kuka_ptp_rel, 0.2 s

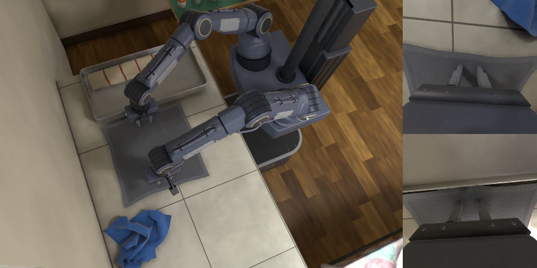R joints -20 68 9 40 -26 81 -59, 625 11 16, 0 1 -100, -100 1 0, 34. L joints -8 55 -21 52 -3 74 -94, 635 253 16, 0 0 -100, 100 -1 0, 34. Torso joints 386. Base. Camera 714 575 1230, -21 -33 -92, -92 39 7

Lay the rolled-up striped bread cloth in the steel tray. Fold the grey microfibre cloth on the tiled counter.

R: PTP_REL {A1 0.06, A2 0.20, A3 -0.02, A4 -0.12, A5 0.00, A6 -0.07, A7 -0.05}
L: PTP_REL {A1 0.03, A2 0.08, A3 0.03, A4 -0.04, A5 0.00, A6 -0.28, A7 0.02}
